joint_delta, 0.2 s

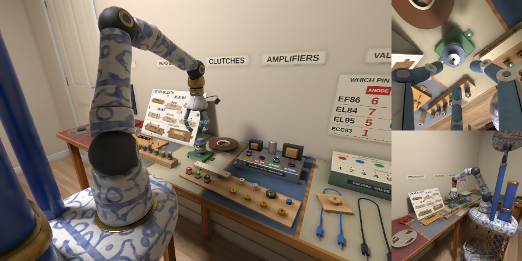R joints -46 27 -49 103 23 60 154, 496 60 929, 0 0 -100, -97 -25 0, 51, tips 0 -34 146, 30 16 146, -28 16 146. Torso joints 459. Base. Camera -156 -399 1220, 76 55 -35, 57 -82 -4

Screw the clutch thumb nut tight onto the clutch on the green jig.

R446428466539445515537509t500496501i504503500m495503500 B500500500
